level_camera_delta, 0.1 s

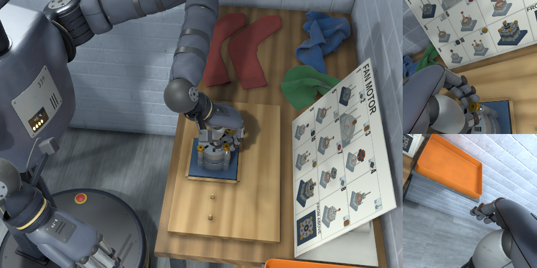R -197 771 353, 0 100 0, 92 0 -38, 96, tips 15 -12 123, 21 106 124, 4 106 125, -13 107 122, -28 104 102. L 61 920 713, 0 100 0, -94 0 -33, 10, tips 15 -33 124, 24 -59 125, 6 -58 125, -10 -42 56, -22 -42 51. Camera 1049, 0 78 63, 100 0 0

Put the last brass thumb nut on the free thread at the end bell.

R500500500500500500500 L502508500500501500490t501489497i499505498m500505498r500500500l501500500
